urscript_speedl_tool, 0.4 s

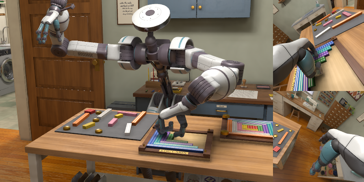R -489 125 1848, 0 100 0, -46 0 -89, 119, tips 21 -14 152, 30 130 154, 6 130 155. L 135 496 1271, -2 100 8, 98 3 -20, 13, tips 24 -35 134, 26 -80 135, 9 -56 79. Base. Camera 1383, 0 23 97, 100 1 0

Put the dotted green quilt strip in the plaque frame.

speedl(in_tool([0.000, 0.000, 0.000, 0.00, 0.00, 0.00]), a=5) # right
rq_move(0) # right
set_thumb([0.000, 0.000, 0.000]) # right
set_index([0.000, 0.000, 0.000]) # right
set_middle([0.000, 0.000, 0.000]) # right
speedl(in_tool([0.006, -0.007, -0.035, 0.00, 0.00, -0.01]), a=5) # left
rq_move(203) # left
set_thumb([0.000, 0.019, 0.002]) # left
set_index([-0.003, -0.021, 0.000]) # left
set_middle([0.000, 0.000, 0.019]) # left
set_base([0.000, 0.000, 0.000])
